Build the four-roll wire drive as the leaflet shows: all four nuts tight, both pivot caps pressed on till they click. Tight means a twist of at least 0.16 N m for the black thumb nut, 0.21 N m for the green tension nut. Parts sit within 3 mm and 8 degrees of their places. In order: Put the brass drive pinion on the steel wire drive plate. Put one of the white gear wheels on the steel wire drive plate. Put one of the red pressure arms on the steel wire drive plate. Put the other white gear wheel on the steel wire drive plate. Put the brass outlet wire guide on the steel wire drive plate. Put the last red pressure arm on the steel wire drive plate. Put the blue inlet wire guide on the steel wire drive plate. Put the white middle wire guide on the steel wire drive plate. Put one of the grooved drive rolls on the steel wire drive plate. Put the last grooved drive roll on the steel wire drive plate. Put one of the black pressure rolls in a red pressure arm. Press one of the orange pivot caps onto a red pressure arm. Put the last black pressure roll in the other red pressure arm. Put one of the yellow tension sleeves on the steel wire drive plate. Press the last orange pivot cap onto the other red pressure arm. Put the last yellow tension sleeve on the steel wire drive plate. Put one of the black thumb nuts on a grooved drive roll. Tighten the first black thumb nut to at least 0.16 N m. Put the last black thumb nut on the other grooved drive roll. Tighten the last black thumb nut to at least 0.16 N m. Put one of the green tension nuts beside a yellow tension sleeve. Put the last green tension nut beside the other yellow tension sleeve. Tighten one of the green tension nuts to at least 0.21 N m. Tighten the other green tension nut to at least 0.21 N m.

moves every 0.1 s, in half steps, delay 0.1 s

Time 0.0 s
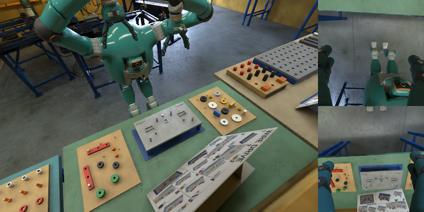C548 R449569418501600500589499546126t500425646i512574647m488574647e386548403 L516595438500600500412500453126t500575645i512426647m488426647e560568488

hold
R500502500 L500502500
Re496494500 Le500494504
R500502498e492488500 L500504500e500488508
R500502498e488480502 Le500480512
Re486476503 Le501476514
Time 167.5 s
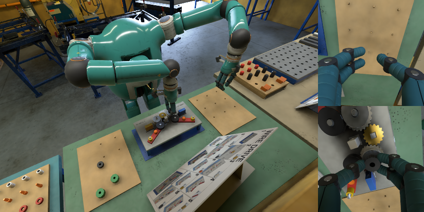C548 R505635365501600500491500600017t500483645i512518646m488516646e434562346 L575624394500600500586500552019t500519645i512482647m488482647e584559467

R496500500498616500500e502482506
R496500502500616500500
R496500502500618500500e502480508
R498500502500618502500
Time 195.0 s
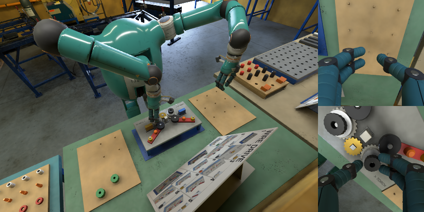C548 R487634357499600501493501400027t500477645i512520646m488521646e424537352 L574624394500600500586500552019t500519645i512482647m488482647e584559467

R500500500502382500500t500499500i500502500m500501500e487524485
R498502498502384500500
R500500498502384500500m500501500
R498502500500384500500t500499500e491522486
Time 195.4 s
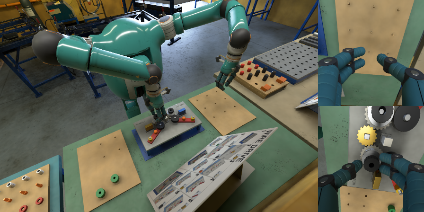C548 R487634357499600500572501431029t500477645i512522646m488522646e422543349 L575624394500600500586500552019t500519645i512482647m488482647e583558467

R500500500500384500500
R500500500500384500500e492518490
R500500498502384500500
R500500498502382500500e492518490
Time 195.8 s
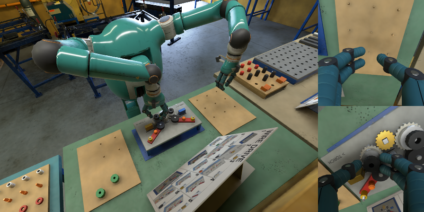C548 R487634357499600498599501510030t500476645i512523646m488523646e420548346 L575624394500600500586500552019t500519645i512482647m488482647e584559467

R500502498502384500500
R502500498500384500500
R502500498500384500500e494516492
R502500500500384500500
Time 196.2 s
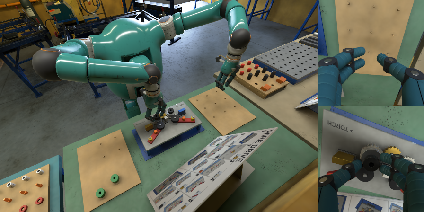C548 R487634356500600499556501583030t500476645i512523646m488523646e418553344 L575624394500600500586500552019t500519645i512482647m488482647e584559467

R502500500502384500500e494516494
R502500500502384500500
R502500500500382498500
R502502502500382498500e496516494
